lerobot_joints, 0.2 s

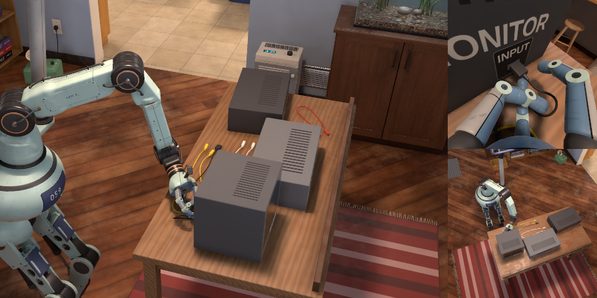R joints -25 57 104 -105 66 -84, 554 41 43, 64 -65 -40, -76 -56 -31, 35, tips 0 29 102, 31 17 146, -10 6 147. Torso joints 276. Base. Camera 995 -1275 1307, -21 78 -58, 96 28 3
{"j1.pos": -24.9, "j2.pos": 56.7, "j3.pos": 103.6, "j4.pos": -104.6, "j5.pos": 65.9, "j6.pos": -84.3, "grip.pos": 25, "thumb_x.pos": 0.0, "thumb_y.pos": 28.7, "thumb_z.pos": 102.1, "index_x.pos": 30.9, "index_y.pos": 17.3, "index_z.pos": 146.1, "middle_x.pos": -10.4, "middle_y.pos": 6.4, "middle_z.pos": 146.5, "t1.pos": 276.3, "forward.pos": 0.0, "left.pos": 0.0, "turn_left.pos": 0.0}

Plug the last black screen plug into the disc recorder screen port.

{"j1.pos": -26.6, "j2.pos": 49.9, "j3.pos": 109.4, "j4.pos": -104.0, "j5.pos": 63.0, "j6.pos": -86.2, "grip.pos": 24, "thumb_x.pos": 0.0, "thumb_y.pos": 28.7, "thumb_z.pos": 102.2, "index_x.pos": 31.2, "index_y.pos": 17.6, "index_z.pos": 146.2, "middle_x.pos": -9.9, "middle_y.pos": 6.1, "middle_z.pos": 146.3, "t1.pos": 276.4, "forward.pos": 0.0, "left.pos": 0.0, "turn_left.pos": 0.0}
